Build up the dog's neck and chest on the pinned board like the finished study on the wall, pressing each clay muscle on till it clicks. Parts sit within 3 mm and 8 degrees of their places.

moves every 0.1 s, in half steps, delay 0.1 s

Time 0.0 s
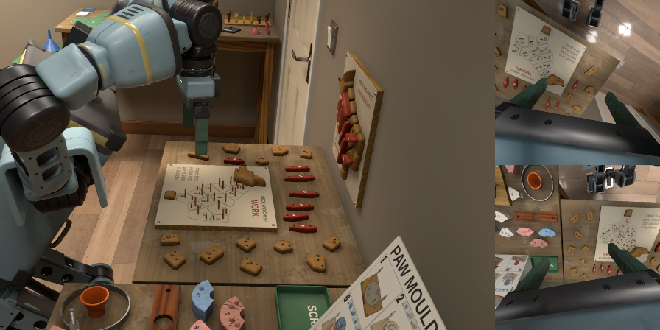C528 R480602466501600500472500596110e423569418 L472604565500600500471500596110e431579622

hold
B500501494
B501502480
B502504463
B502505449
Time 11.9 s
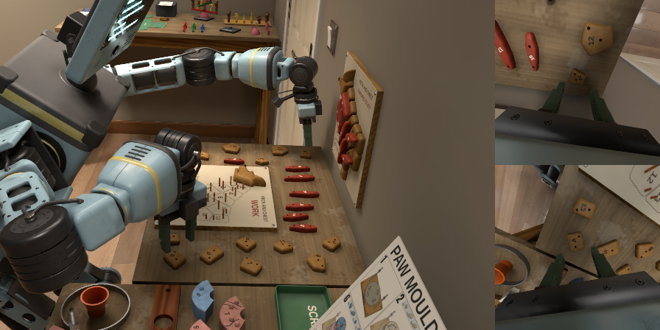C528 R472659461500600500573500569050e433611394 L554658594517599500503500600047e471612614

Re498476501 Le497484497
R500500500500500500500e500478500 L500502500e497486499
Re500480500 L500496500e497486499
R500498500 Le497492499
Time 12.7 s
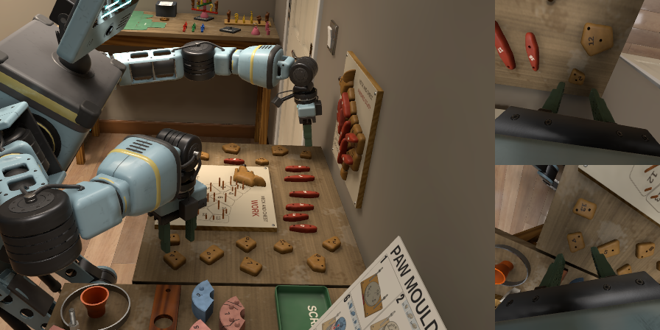C528 R472659461500600500573500568050e432605394 L554658594517599500503500600047e470608613

hold
R500510500 L501510497
R500524500 L501524497499500498500
R500538500 L502538495
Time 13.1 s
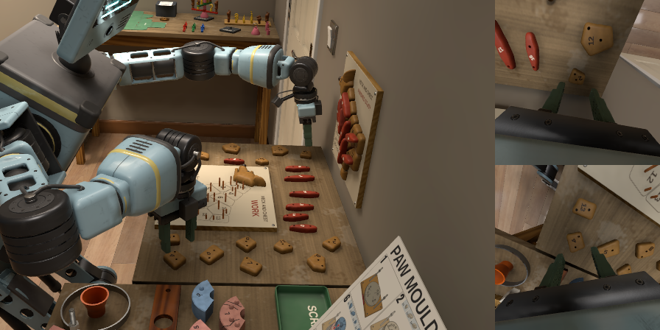C528 R472660461500600500573500568050e432605394 L554658593517599500503500600047e470608613

R498546501 L503542497
R498538501 L501536497
R500524500 L500524500
R500512500 L500510500
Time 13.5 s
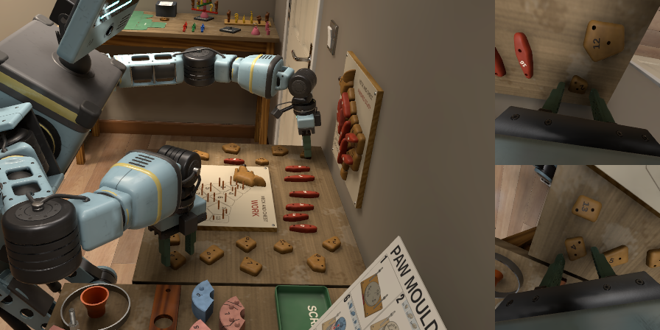C528 R472669461500600500573500568050e433608394 L555667593518598499503500600047e471612614

hold
hold
hold
R500500500500500500460 L500500500500500500460
R500500500500500500460 L500500500500500500460
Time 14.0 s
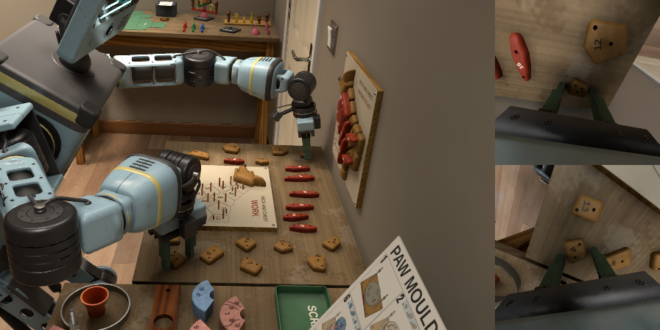C528 R472670461500600500573500568050e433609394 L555668593518598499503500600047e471613614

R500500500500500500460 L500500500500500500460
R500500500500500500463 L500500500500500500490
L500500500500500500490
L500500500500500500490
R500490500
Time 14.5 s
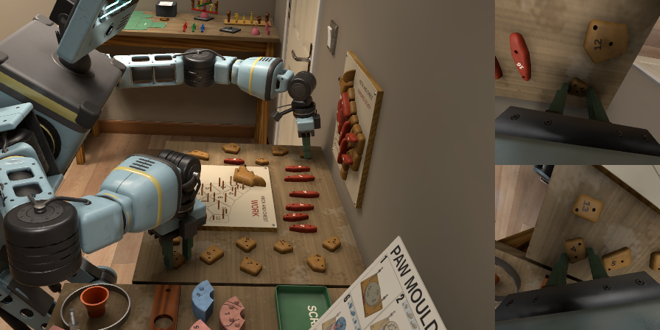C528 R472670461500600500573500568036e433609394 L555668593518598499503500600034e471613614

R500474500e499482503
R502454506
R506438515
R518442540498498501500
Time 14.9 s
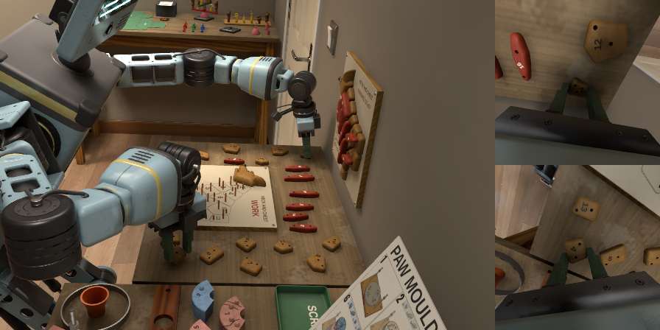C528 R472665461500600500573500568036e433606395 L555668593518598499503500600034e470613613

R534462575
R546482602500496500500
R551496615e595470595
R552502619500498500500
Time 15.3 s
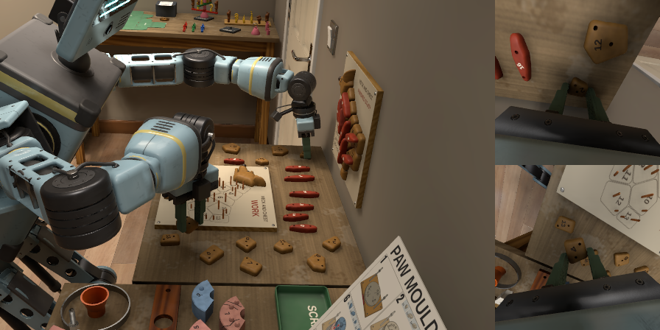C528 R479656476500600499572501570036e447599406 L555668593518598499503500600034e470613613

R554502618500498500500
R554504618502498499500
R554504618502498499500e557496613
R551504609e545498611
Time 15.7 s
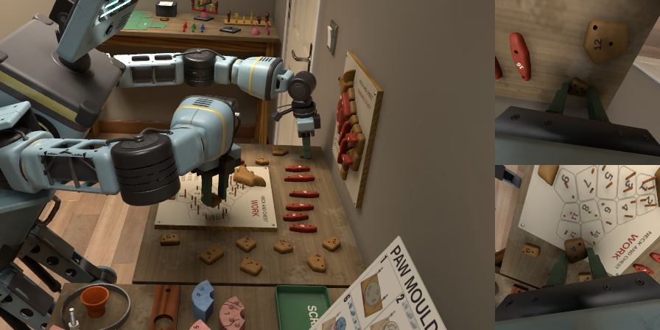C528 R490656502499600499571501571036e465596430 L555668593518598500503500600034e471613613

R543504595501498497500e532504595
R533502571e522508575
R522500545502498499500e511502547
R513504523
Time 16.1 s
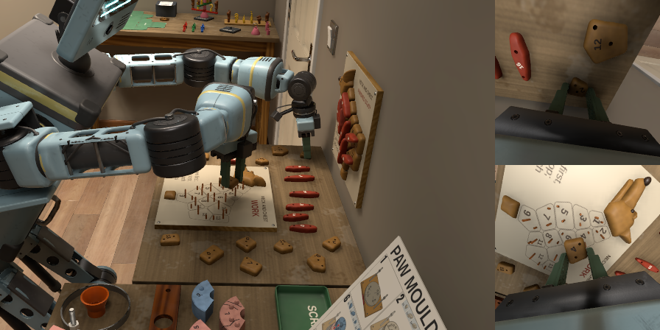C528 R500657523500600499570501572036e473597451 L555668593518598499503500600034e470613613

R506506509
R503508501
hold
R499504498
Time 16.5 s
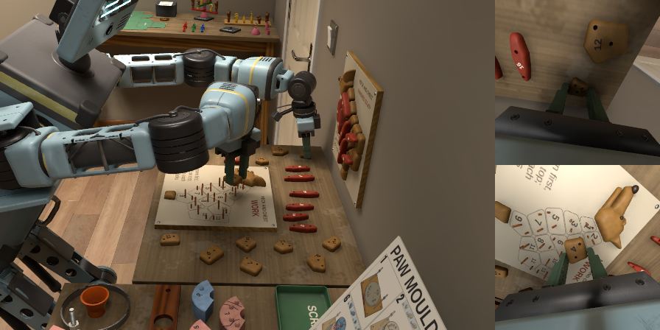C528 R501658526500600499569500572036e473597455 L555668593518598499503500600034e471613614

hold
hold
R500500500
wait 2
R504504498499502498500
R505506496499504498500
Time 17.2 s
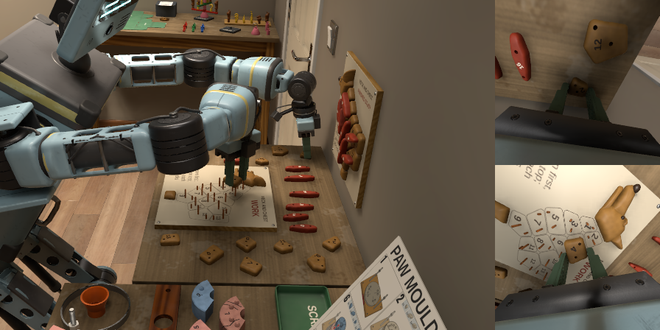C528 R501658526500600499569500572036e473597455 L555668593518598499503500600034e471613614

R503510497
R502512499
R500512500
R500510500
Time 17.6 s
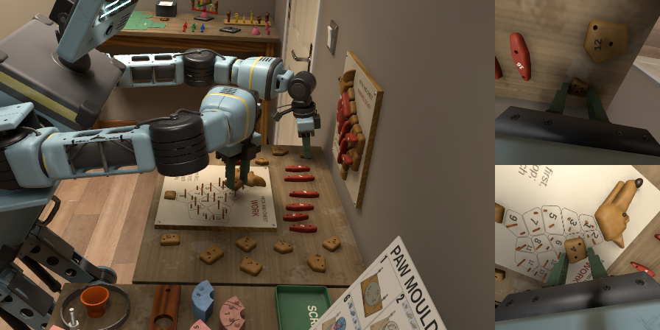C528 R502661526501600499571500571036e474598454 L555668593518598500503500600034e471613614

R500506500
hold
hold
R500510500
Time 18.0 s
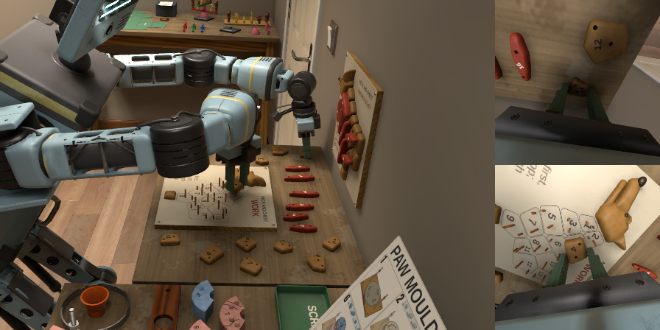C528 R502662526501600499570500571036e474599454 L555668593518598499503500600034e471613614

R500520500502502499500
R500524500
R500522500
R500522500
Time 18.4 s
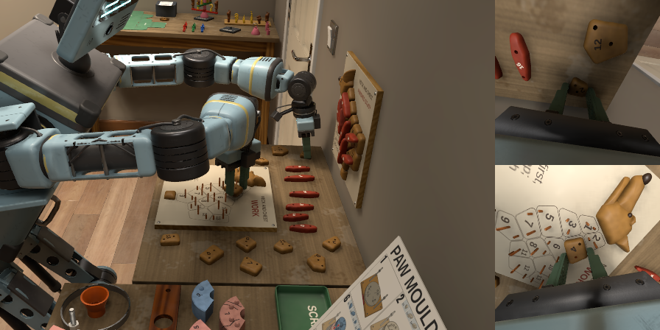C528 R502665526501600500571499570036e474601454 L555668593518598500503500600034e471613614

R500524500
R500534500
R500540500
R500542500
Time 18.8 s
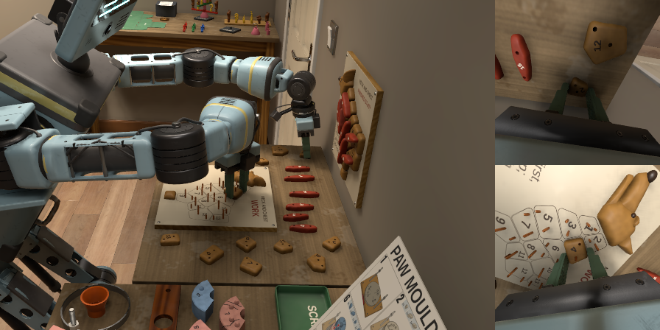C528 R502667526502600500571499570036e474602454 L554668593518598500503500600034e471613613

hold
R502516499
R502496499e498490501
R502492499
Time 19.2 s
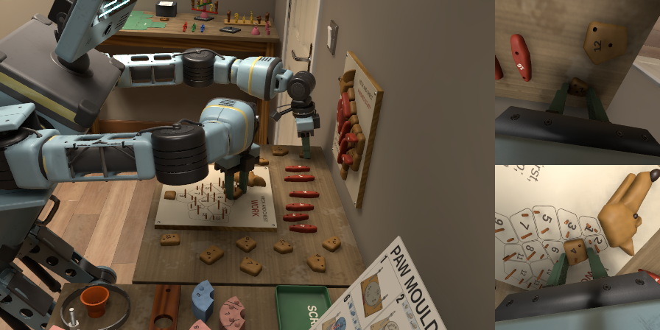C528 R502668526502600500571499570036e474603454 L554668593518598500503500600034e471613614

R502490499
hold
hold
R500500500500500500500
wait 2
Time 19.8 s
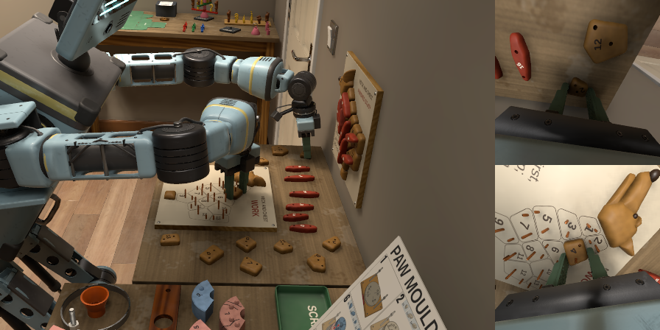C528 R502668526501600500571499570036e474602454 L555668593518598499503500600034e470612613

hold
R500500500500500500510
R500500500500500500507
R500498500
R500476500498498501500 L500488500
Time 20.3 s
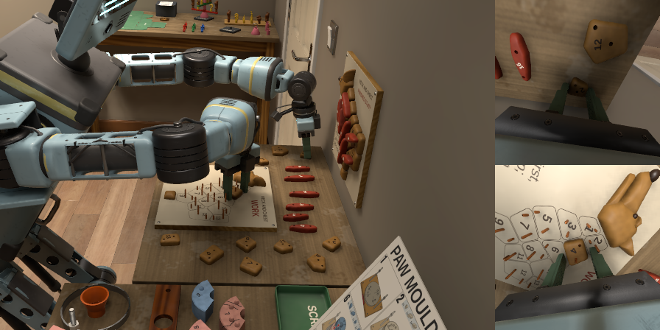C528 R502668526501600500571499570043e474602454 L555668593518598499503500600034e470613613

R501450497 L497476497
R502446488500486500500 L483472485
R504458473500468500500 L466478470
R505476455500452500500e488488460 L459494463
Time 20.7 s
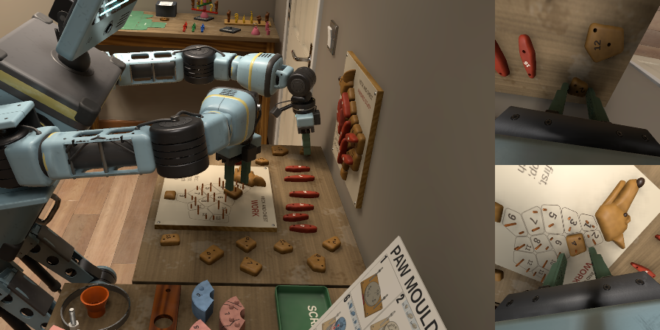C528 R502660525501600500568500573043e473598453 L553664591518598500503500600034e470610615

R509490438500444500500 L460510465
R510500429500440500500 L473522476
R510502429500438500500 L490522491e498502505
R510504429500436500500 L497520497
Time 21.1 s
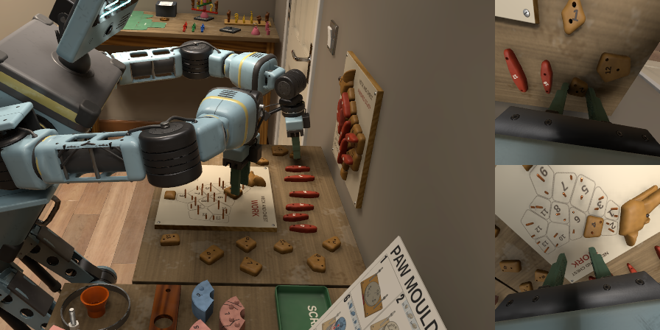C528 R504656512501600500533500594043e471598442 L545665585518598500503500600034e468610622

R510504429500436500500 L500510500
R508506428500438500500 L500506500
R510504429500438500500e476506451
R510502429500438500500
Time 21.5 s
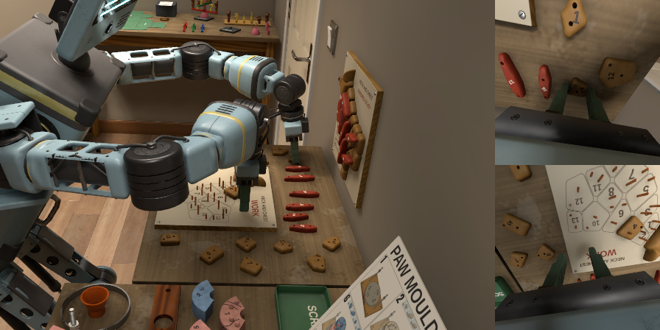C528 R506657496501600500486500599043e466601430 L545668584518598500503500600034e468610622

R510502429500438500500
R510504429498438501500
R510502429499438498500
R510504429499438498500e472506462
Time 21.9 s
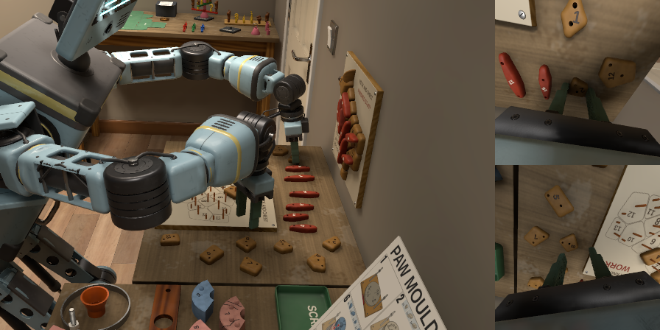C528 R508658481500600500442500582043e461604420 L545668584518598500503500600034e468610622

R510504429500438500500e474502467
R509502438500444500500
R507502448499452498500
R506502461499466498500
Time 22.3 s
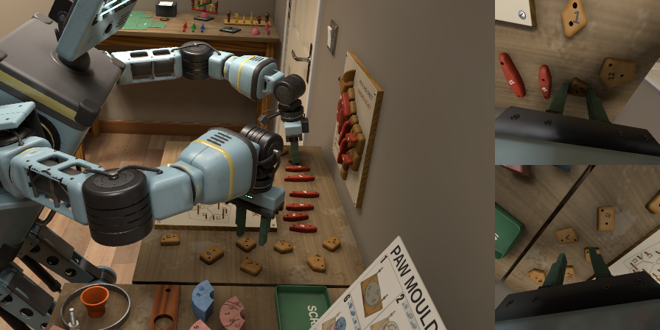C528 R510659466500600500412500548043e455605412 L545668584518598500503500600034e468610622

R503502475500480500500
R502500488
R501500497498498501500
hold
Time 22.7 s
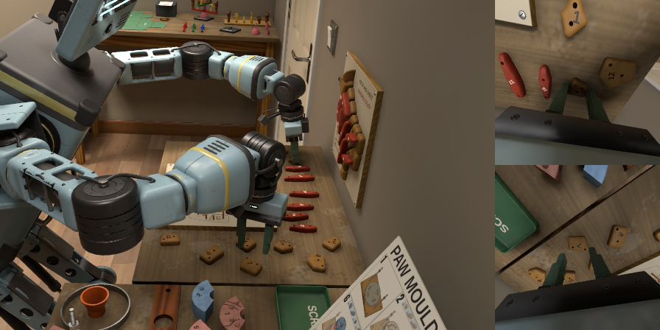C528 R511659459500600500405500532043e452606409 L545668584518598500503500600034e468610622

hold
hold
R500500500500500500516 L500500500500500500512
hold
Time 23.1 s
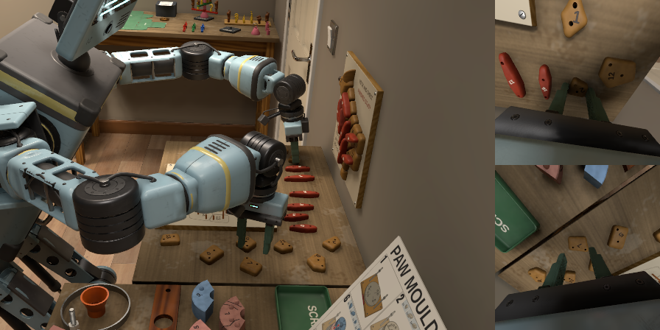C528 R511659459500600499405500532043e452606409 L545668584518598500503500600034e468610621

hold
hold
R500504500 L500494500
R499516498 L500480500
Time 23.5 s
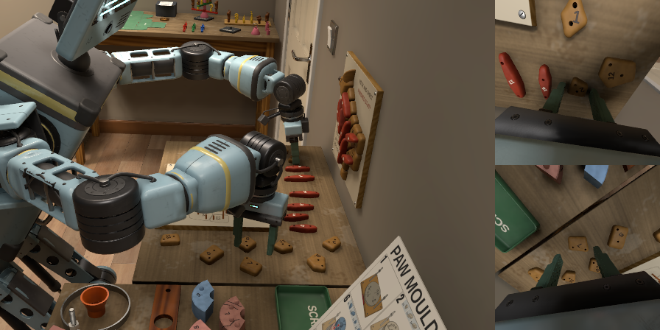C528 R511659459500600499405500532059e452606409 L545668584518598500503500600046e468610621

R497530499500498500500 L500472500500492500500
R497544497 L500478500500474504500
R499548498 L498486501499454507500
R499536498e499510498 L498488501499438509500
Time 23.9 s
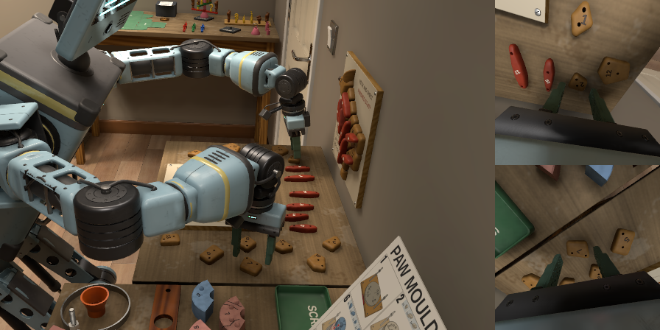C528 R511666459500600499405500531059e452609409 L545663584516599501489500599046e468608620

R500522500e503500503 L498486501497430510500
Re500500500 L496484502495428509500
R500502500 L496486500495428509500
L498484496494428507500
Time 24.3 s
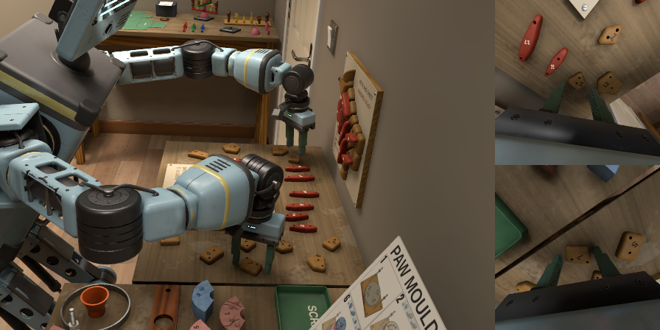C528 R511671459500600499405500531059e452610409 L544660585507600505441500580046e470607614

L498488494494432507500e507494474
L499490492493440505500e501494482
L499494492494452502500e501496491
L500498494496470502500
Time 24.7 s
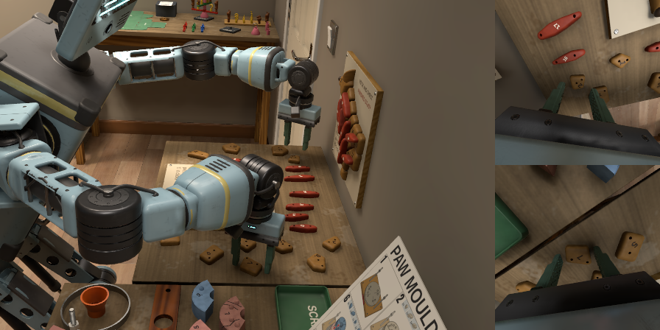C528 R511671459500600499405500531059e452610409 L544657583501600501410501543046e471606609

L500500496498484501500
L501500497498492501500
L500500500
hold
